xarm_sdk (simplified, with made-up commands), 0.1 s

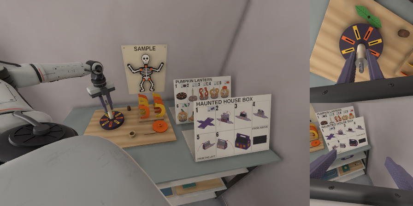R 311 -353 512, 69 46 -57, 48 -87 -12, 128. L 258 638 123, 0 0 -100, 100 4 0, 25. Base. Head 47 36. Camera 129 64 535, 55 60 -58, 74 -68 0
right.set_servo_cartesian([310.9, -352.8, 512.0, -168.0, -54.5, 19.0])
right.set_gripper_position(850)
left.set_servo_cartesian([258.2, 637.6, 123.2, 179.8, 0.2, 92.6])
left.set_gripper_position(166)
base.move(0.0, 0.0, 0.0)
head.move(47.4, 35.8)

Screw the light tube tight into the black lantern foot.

right.set_servo_cartesian([310.7, -352.8, 512.1, -168.0, -54.5, 19.0])
left.set_servo_cartesian([257.5, 638.3, 120.2, 179.8, 0.2, 76.1])
left.set_gripper_position(0)
base.move(-0.2, -0.1, 0.0)
